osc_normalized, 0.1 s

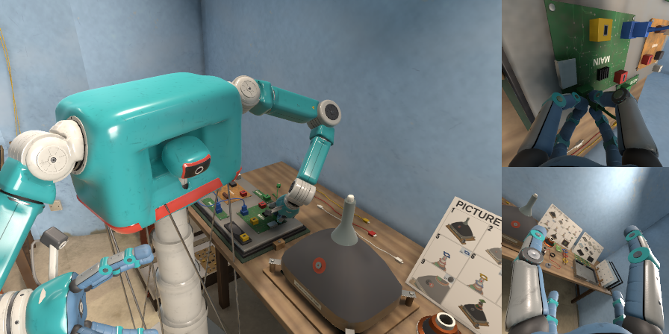R 439 -319 454, 53 84 -7, 85 -53 1, 126, tips 0 -73 123, 72 0 123, 0 72 123, -72 0 123. L 132 373 62, -55 23 -80, -77 -52 38, 8, tips 0 16 121, 4 0 115, 0 -6 115, -17 0 122. Base. Camera 742 -454 801, -59 65 -47, 74 67 0

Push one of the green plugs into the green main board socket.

[0.000, 0.000, 0.000, 0.000, 0.000, 0.000, -1.00, 0.000, 0.000, 0.000, 0.000, 0.000, 0.000, 0.000, 0.000, 0.000, 0.000, 0.000, 0.000, -0.002, 0.001, -0.005, -0.002, -0.002, -0.008, 1.00, 0.000, 0.000, 0.000, 0.000, 0.000, 0.000, 0.000, 0.000, 0.000, 0.000, 0.000, 0.000, 0.000, 0.000, 0.000]
